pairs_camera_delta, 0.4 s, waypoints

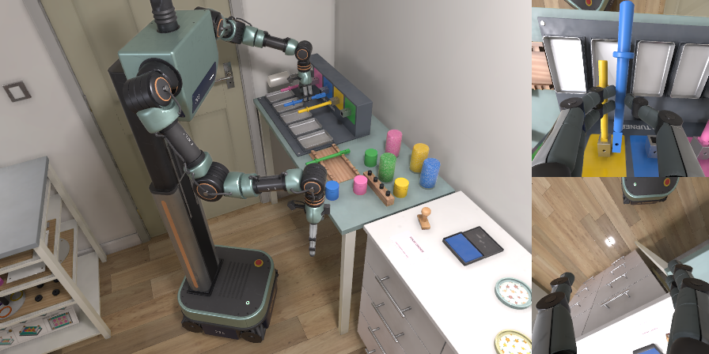R 159 180 1262, 10 74 66, 22 -67 71, 126, tips 0 -75 146, 12 74 147, -12 74 147. L 183 -371 1855, 8 75 66, -33 -61 73, 9, tips 0 13 145, 12 -13 147, -12 -13 146. Base. Camera 1976, -10 -74 -66

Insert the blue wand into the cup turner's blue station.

R: position x=+0 y=+0 z=+0 thumb thumb_x=+0 thumb_y=+0 thumb_z=+0 index index_x=+0 index_y=+0 index_z=+0 middle middle_x=+0 middle_y=+0 middle_z=+0 | L: position x=-19 y=-27 z=+85 rotation rx=-0.1 ry=+0.7 rz=-0.9 grip=-9 thumb thumb_x=+0 thumb_y=-20 thumb_z=-10 index index_x=+0 index_y=+17 index_z=-7 middle middle_x=+0 middle_y=+14 middle_z=-6 | base forward=+0 left=+0 turn_left=+0.0
